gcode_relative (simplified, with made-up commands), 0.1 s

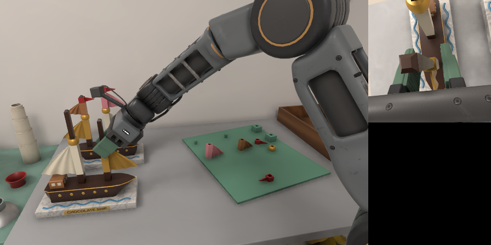R 452 416 935, 2 73 -68, 100 -4 0, 31. Base. Camera -105 317 1240, 89 -17 -41, -19 -98 0

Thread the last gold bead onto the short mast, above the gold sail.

G91 G1 X-0.2 Y-8.6 Z7.6
